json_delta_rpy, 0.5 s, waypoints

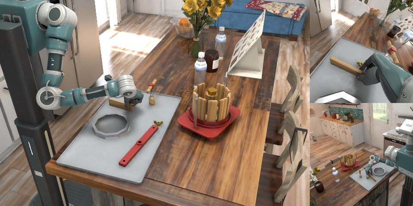R 112 -425 37, 3 26 -97, 100 -10 0, 0, tips 15 35 125, 16 57 126, 7 43 74, -10 40 66, -22 39 60. Base. Camera -1012 -1026 904, 77 32 -56, 37 -93 -2

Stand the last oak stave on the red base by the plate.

{"arm": {"position": {"x": -0.4, "y": -6.0, "z": 38.5}, "rotation": {"roll": -4.1, "pitch": 0.4, "yaw": 0.0}, "thumb": {"thumb_x": 0.1, "thumb_y": 3.2, "thumb_z": -0.9}, "index": {"index_x": 0.3, "index_y": -2.5, "index_z": -0.7}, "middle": {"middle_x": 0.0, "middle_y": 0.0, "middle_z": -2.5}, "ring": {"ring_x": 0.0, "ring_y": 0.0, "ring_z": -3.2}, "little": {"little_x": 0.7, "little_y": 1.1, "little_z": -2.4}}}
